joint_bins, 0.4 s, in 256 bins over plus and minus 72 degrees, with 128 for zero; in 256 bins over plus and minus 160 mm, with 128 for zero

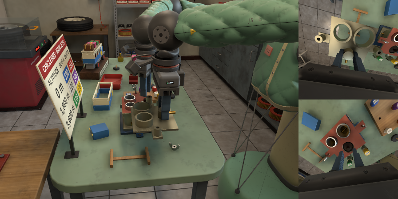R joints 102 1 -93 77 -79 90 -79, 777 260 132, 0 0 -100, -44 -90 0, 28. L joints -39 124 37 101 114 -79 31, 751 473 172, 0 0 -100, 2 -100 0, 30. Torso joints 507. Base. Camera 854 1016 496, -11 -88 -46, -99 11 1

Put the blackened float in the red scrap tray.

125 128 126 129 126 126 128 64 128 128 128 128 128 128 128 46 128 128 128 128
